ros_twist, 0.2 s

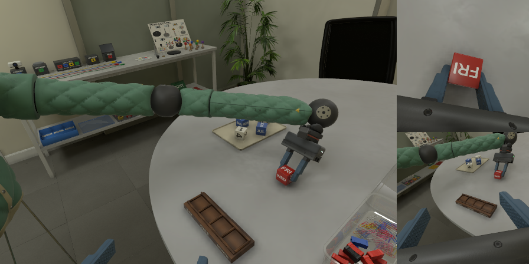R 579 -274 267, 35 90 -28, 93 -36 1, 110. L 948 84 28, -52 -26 -81, -45 89 0, 39. Base. Camera 631 -442 535, 8 86 -51, 99 -13 -7

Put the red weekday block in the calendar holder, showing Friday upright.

right_twist: {linear: {x: 0.002, y: 0.000, z: -0.001}, angular: {x: 0.00, y: 0.00, z: 0.00}}
right_gripper: {position: 0.110}
left_twist: {linear: {x: -0.029, y: -0.005, z: 0.128}, angular: {x: 0.05, y: -0.36, z: 0.05}}
left_gripper: {position: 0.000}
cmd_vel: {linear: {x: 0.000, y: 0.000}, angular: {z: 0.00}}
